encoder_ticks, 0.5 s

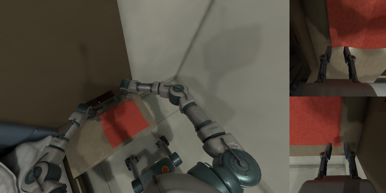R joints 96 15 -90 59 75 -74 -45, 666 -86 429, 0 1 -100, 100 3 0, 36. L joints 99 30 -97 72 79 -70 -44, 647 188 430, 0 1 -100, -100 -1 0, 36. Torso joints 49. Base. Camera 337 -27 1284, 31 -18 -93, -51 -86 0
3146,2213,1020,2722,2899,1204,1538,36,3180,2385,947,2867,2941,1249,1546,36,49,0,0,2048

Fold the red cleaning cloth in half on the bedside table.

3122,2178,1022,2639,2902,1218,1492,36,3153,2332,953,2764,2950,1258,1509,36,49,0,0,2048
